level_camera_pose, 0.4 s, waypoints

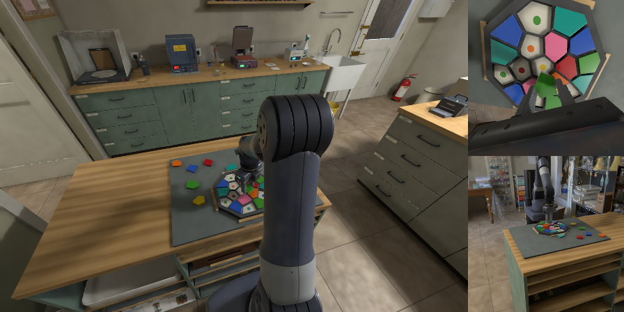R 59 604 483, 1 100 0, 69 -1 72, 41. Base. Camera 1532, 0 66 75, 100 0 0
R515651371501600500569499572041 B500500500

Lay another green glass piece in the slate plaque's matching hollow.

R493654361500600500555500583037
